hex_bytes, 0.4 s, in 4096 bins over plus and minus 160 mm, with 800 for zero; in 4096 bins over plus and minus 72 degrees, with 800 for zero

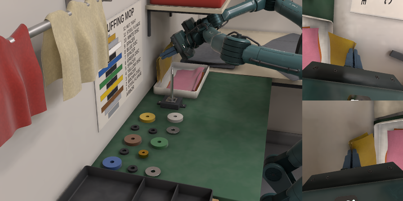R 101 541 1702, -81 52 25, 50 85 -16, 3. L 46 547 1521, -81 53 26, -51 -85 17, 2. Base. Camera 700, -1 44 90, 100 1 0

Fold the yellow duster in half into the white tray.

800800800800800800FFF800800800800800800FF5800800800
